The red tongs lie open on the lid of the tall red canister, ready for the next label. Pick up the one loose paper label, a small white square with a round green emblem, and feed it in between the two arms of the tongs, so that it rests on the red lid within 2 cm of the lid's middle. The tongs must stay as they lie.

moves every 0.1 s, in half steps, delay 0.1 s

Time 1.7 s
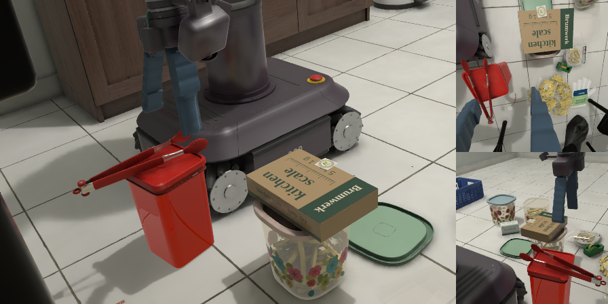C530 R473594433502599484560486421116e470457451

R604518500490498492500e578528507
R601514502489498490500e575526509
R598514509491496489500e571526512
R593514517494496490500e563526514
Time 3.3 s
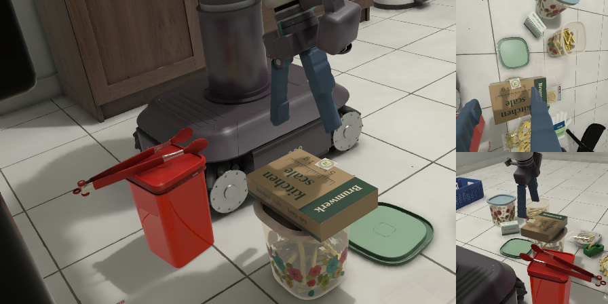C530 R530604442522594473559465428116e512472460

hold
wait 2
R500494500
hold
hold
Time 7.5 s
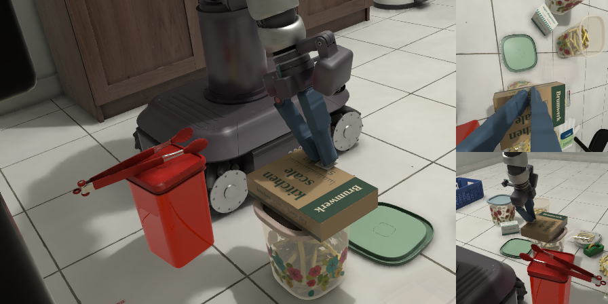C530 R529625448524593471559463429008e511493464

R499502503
hold
R500500500
R500500500
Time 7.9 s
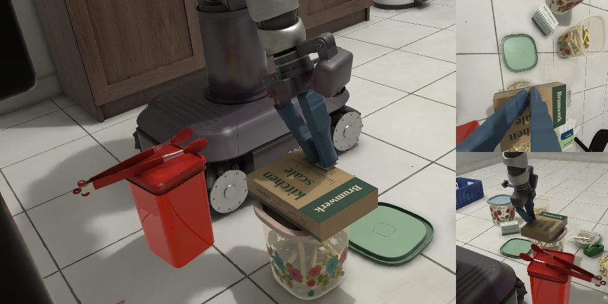C530 R529625448524593471559463429008e511494464

R499500503
R500496500
R500496500
hold
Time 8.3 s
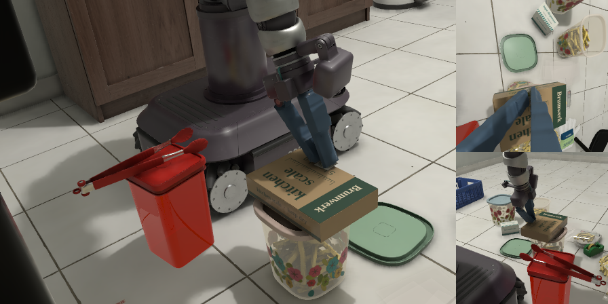C530 R529626448524593471559463429008e511494464

R499498503
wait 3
R498498504
R494498506
R493498507
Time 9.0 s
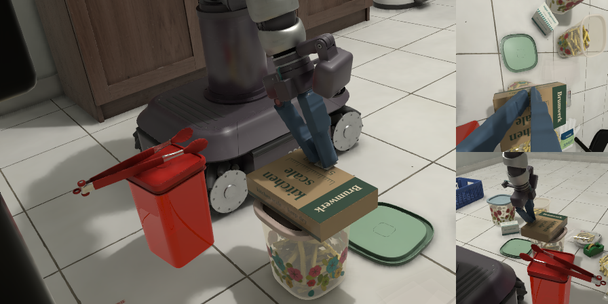C530 R529626448524593471559463429008e511494464

R493498507500502500500
R489498509
R489498512500504500500
R487498513
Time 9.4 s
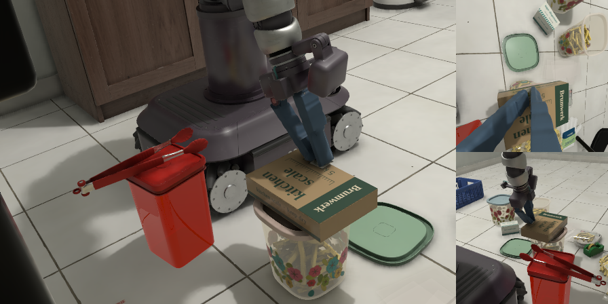C530 R527626450524593471559463428008e509494464

R484498515497504499500
R480498517498504501500
R478498521500504500500
R477498519500506500500
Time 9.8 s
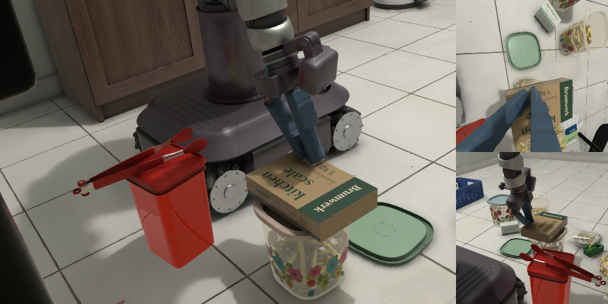C530 R524626453523593470557462427008e508495466

R478498518500506500500
R482498516500504500500
R482498516500504500500
R484498515500504500500
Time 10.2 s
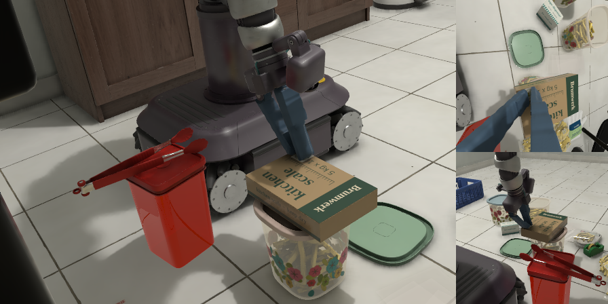C530 R519626457522592469554462425008e504496467

R485498514500504500500
R489498512
R489498509500502500500
R491498508
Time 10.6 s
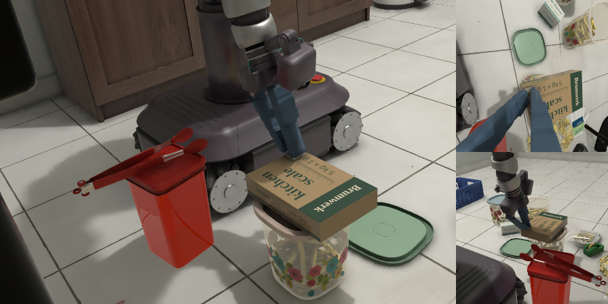C530 R516626460521592469552462423008e502497468

R493498507501502502500
R496498505
hold
hold
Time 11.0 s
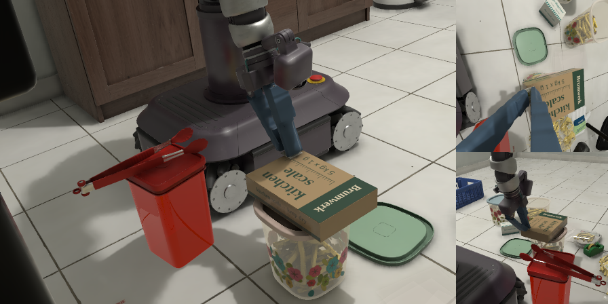C530 R514626461521593469551462423008e501497468

hold
hold
hold
hold
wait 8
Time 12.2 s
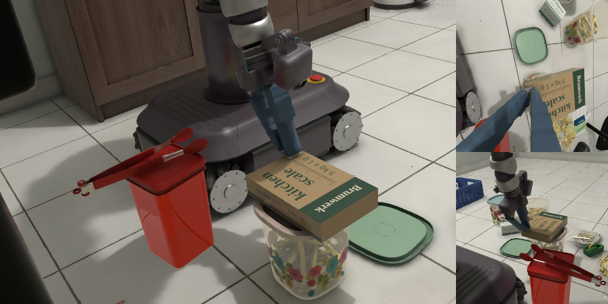C530 R514626462520593469551463422008e501497468

hold
hold
hold
hold
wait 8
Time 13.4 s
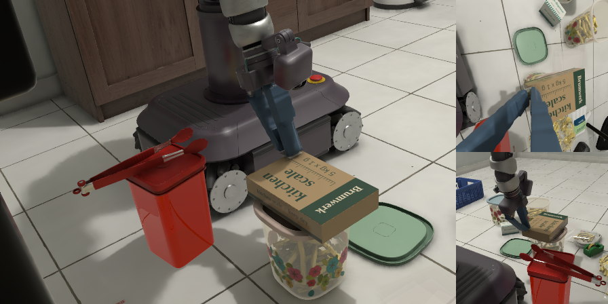C530 R514626462520593469551463422008e501497468

hold
hold
hold
hold
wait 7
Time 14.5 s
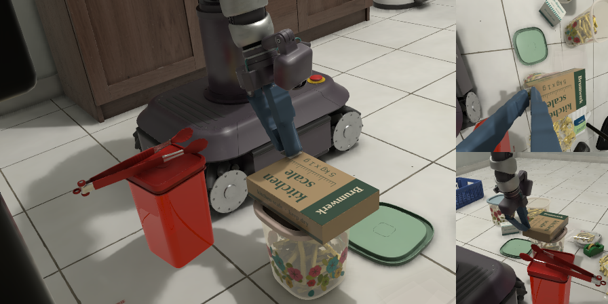C530 R514626462520593469551463422008e501497468

hold
hold
hold
hold
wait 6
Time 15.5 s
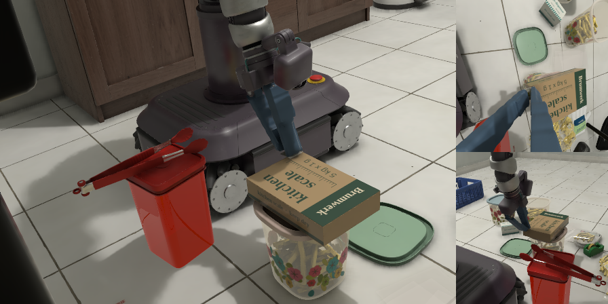C530 R514626462520593469551463422008e501497468

hold
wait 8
R501498497
hold
R501498494
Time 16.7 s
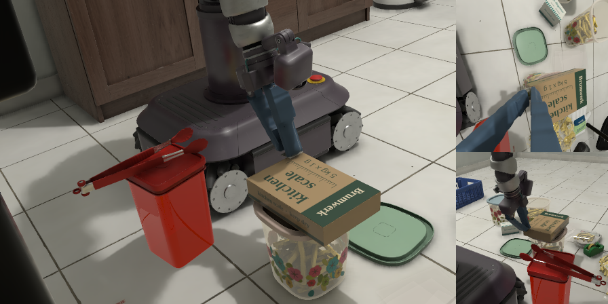C530 R514626461520593469551463422008e501497468

R501498494
hold
hold
hold
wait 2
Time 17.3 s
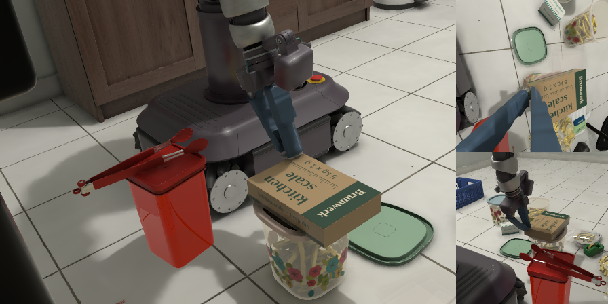C530 R515626460520593469551463422008e501497468

hold
R502498499
hold
R501498497
R502498496
hold
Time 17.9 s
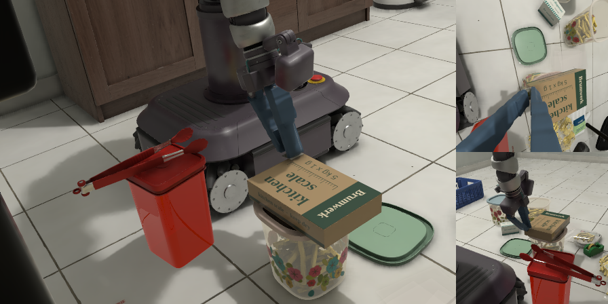C530 R515626460520593469551463422008e501496467

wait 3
R499496498
hold
R501498497
R502498496
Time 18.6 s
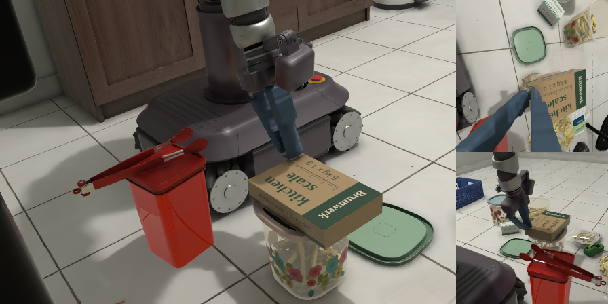C530 R515626459520593469551463422008e501496467

hold
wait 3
R500496500
R501496497
R502496496
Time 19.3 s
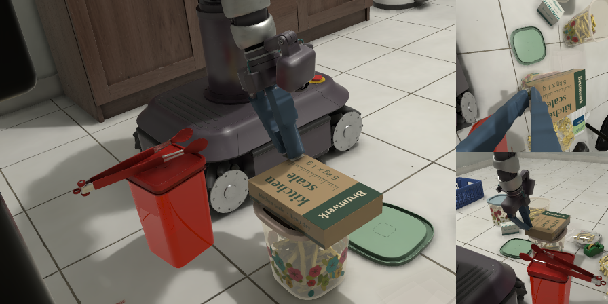C530 R515626459520593469551463422008e502496467

hold
R500498500
hold
hold
hold
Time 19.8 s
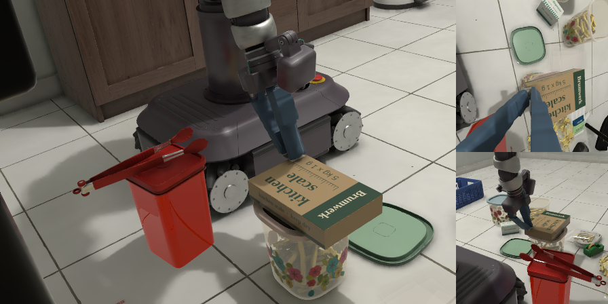C530 R515626458520593469551463422008e502496467

hold
hold
R502498499
R501498497
R501496497
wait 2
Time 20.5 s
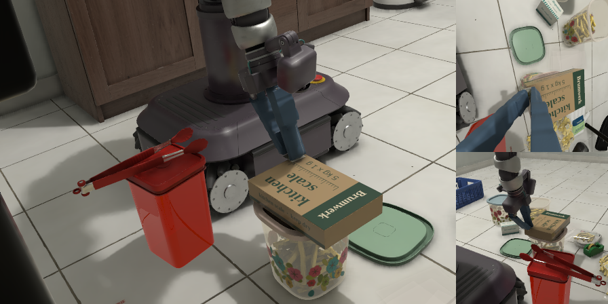C530 R516626458520593469551463422008e502496467

R500498500
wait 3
R502496499
R502496496
R503498493
hold
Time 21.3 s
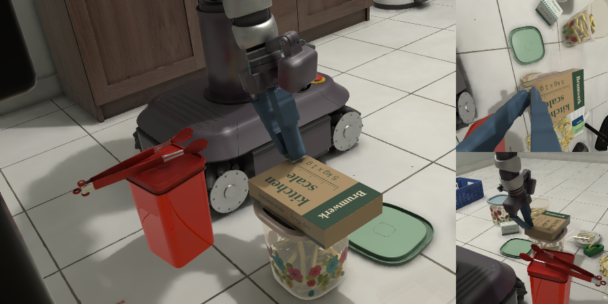C530 R516626457520593469551463422008e502496466

hold
R500496500
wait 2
R499498498
R501498497
R502496496
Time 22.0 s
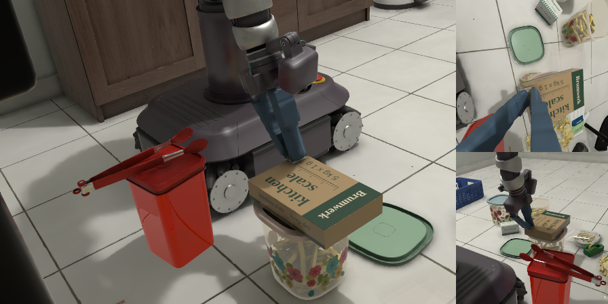C530 R516626456520593469551463422008e502496466

R502496496
hold
hold
R500494500499500498507
R500490500499500498525
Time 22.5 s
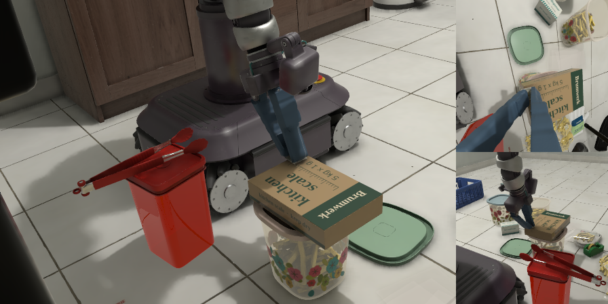C530 R516626456520593469551463422008e502495466

R502486499500500500500
R505484497501500502529
R507488493
R511492488501502502522
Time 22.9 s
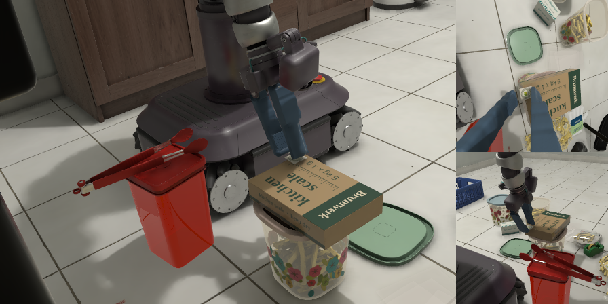C530 R517623455521593469551463422043e503493465

R512498485501504502500
R512500485500504500506
R506504491500502500500
R502506496
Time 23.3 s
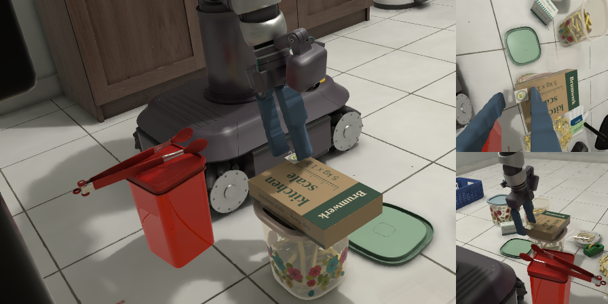C530 R519623452519593469549464421066e506492464

R500504500
R499500503
hold
hold
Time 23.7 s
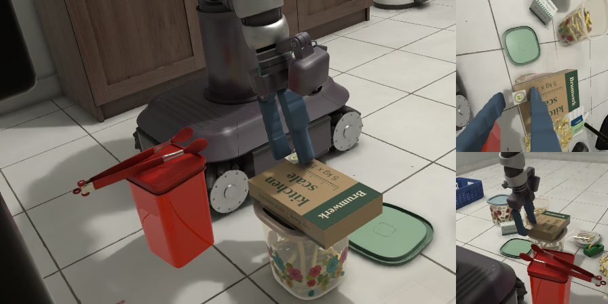C530 R519625452519593469549464421066e506493465

hold
R498498504
R499500506500498500500
R499502506
hold
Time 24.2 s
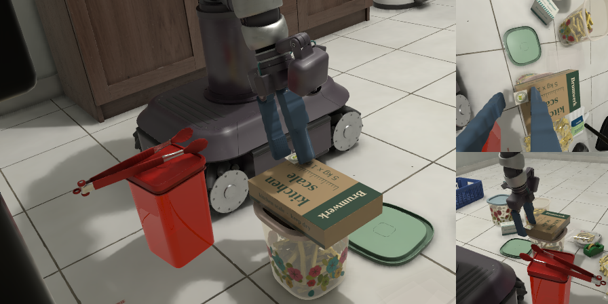C530 R519625452519593470550464421066e506494465

R498500501
R500500500
R501500502
R501500502
